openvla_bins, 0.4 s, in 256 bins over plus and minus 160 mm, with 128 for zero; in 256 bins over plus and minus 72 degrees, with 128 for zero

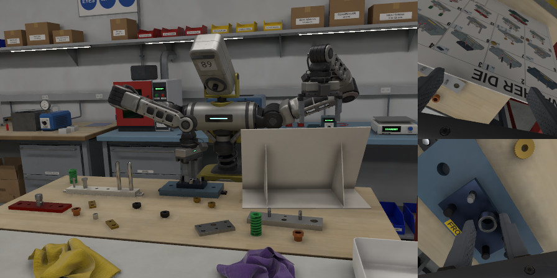R -70 147 1380, 4 98 19, -56 18 -81, 32. L 366 -68 1193, 4 98 19, 100 -5 7, 110. Base. Camera 467, -4 -98 -19

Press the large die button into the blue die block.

129 123 127 128 128 128 75 128 128 128 128 128 128 255 128 128 128
